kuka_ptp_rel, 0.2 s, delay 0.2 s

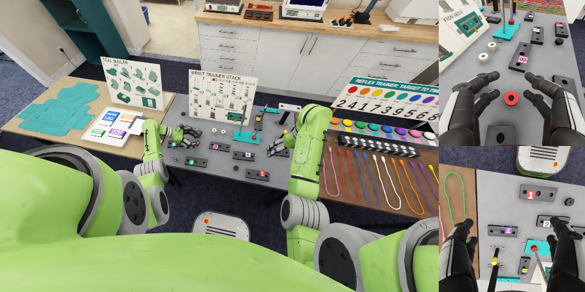R joints 5 -23 84 51 122 146 19, 476 -231 181, 0 0 -100, -14 99 0, 126, tips 18 -74 147, 18 74 147, -18 74 147, -18 -74 147. L joints 31 10 33 37 93 -118 23, 538 242 60, 24 -79 -57, -96 -29 0, 42, tips 18 29 146, 18 -29 147, -18 -29 146, -18 30 146. Torso joints 732. Base. Camera 99 14 802, 49 10 -87, 19 -98 0

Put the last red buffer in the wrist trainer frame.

R: PTP_REL {A1 0.00, A2 0.05, A3 -0.02, A4 -0.04, A5 0.00, A6 0.00, A7 0.00}
L: PTP_REL {A1 -0.04, A2 0.45, A3 -0.70, A4 -0.28, A5 -0.32, A6 0.52, A7 -0.68}
L: GRIP(42.2)
